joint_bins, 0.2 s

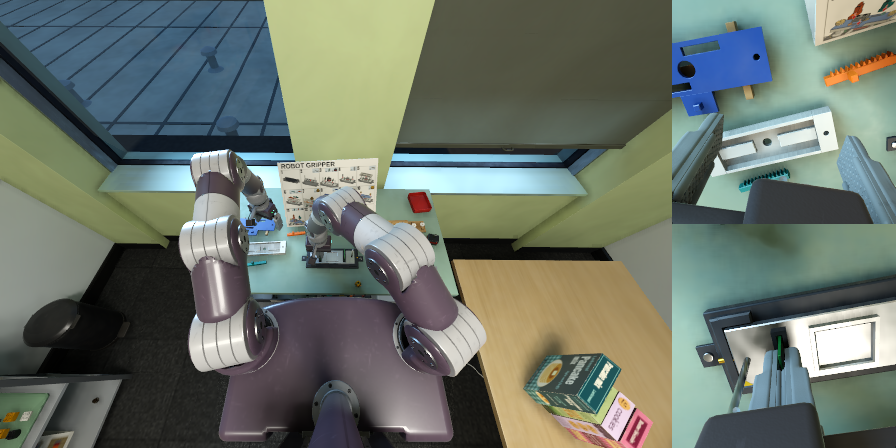R joints -37 60 33 65 0 22 37, 406 68 48, 0 0 -100, 0 -100 0, 4. L joints 11 60 12 78 0 30 -35, 517 281 123, 0 0 -100, -39 -92 1, 94. Torso joints 829. Base. Head 0 58. Camera 13 2 911, 53 0 -85, 0 -100 0

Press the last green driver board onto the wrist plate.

128 129 128 127 128 128 128 0 128 128 128 127 128 128 128 255 128 128 128 128 128 128
